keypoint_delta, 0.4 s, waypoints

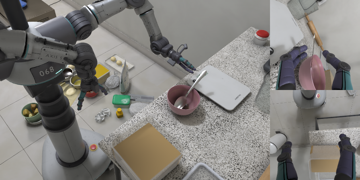R -134 582 486, 0 100 0, 73 0 69, 83, tips 0 -50 96, 8 49 97, -8 49 97. L 229 638 693, 71 13 -69, -28 -85 -45, 28, tips 0 20 96, 8 -19 97, -8 -19 97. Camera 1512, 0 74 67, 100 0 0

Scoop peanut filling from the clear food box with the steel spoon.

R500501500 L504501497502504502499496498t500498500i500502500m500502500
